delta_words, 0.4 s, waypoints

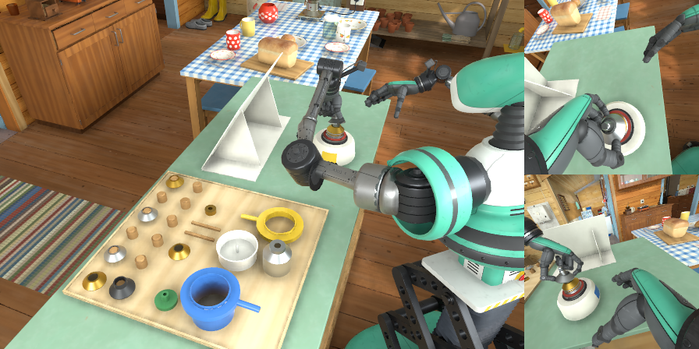R 412 719 1254, -57 65 -50, -68 -4 73, 96, tips 15 -12 123, 21 106 124, 4 106 125, -13 107 122, -28 104 102. L 247 723 1171, 28 91 -29, 16 -35 -93, 31, tips 16 -16 109, 15 -79 109, 6 -45 63, -10 -43 56, -22 -42 51. Base. Camera 858, 0 63 78, 100 0 0

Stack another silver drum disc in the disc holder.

R right 0t500500500 L down 4 away 1 tipaway 10 tipleft 2 close 15t500481494i503520493m500500500r500500500l500500500 B500500500
